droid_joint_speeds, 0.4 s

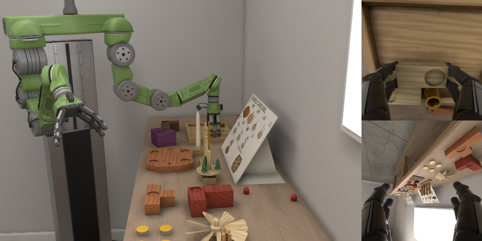R joints -4 -22 68 95 144 112 53, 574 -163 274, 76 5 -65, -7 100 0, 126, tips 18 -74 147, 18 74 147, -18 74 147, -18 -74 147. L joints 80 4 51 52 128 137 20, 163 665 38, 0 0 -100, -88 48 1, 93, tips 18 55 148, 18 -54 148, -18 -54 148, -18 55 148. Torso joints 779. Base. Camera 1724 -499 638, -82 50 -27, 53 85 -2

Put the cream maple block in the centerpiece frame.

[0.00, 0.00, 0.00, 0.00, 0.00, 0.00, 0.00, 0.00, 0.000, 0.000, 0.000, 0.000, 0.000, 0.000, 0.000, 0.000, 0.000, 0.000, 0.000, 0.000, 0.00, 0.01, -0.03, 0.01, 0.03, -0.04, 0.03, 0.30, 0.000, 0.065, 0.003, 0.000, -0.105, 0.012, 0.000, -0.105, 0.012, 0.000, 0.110, 0.013, 0.000, 0.000, 0.000, 0.000]
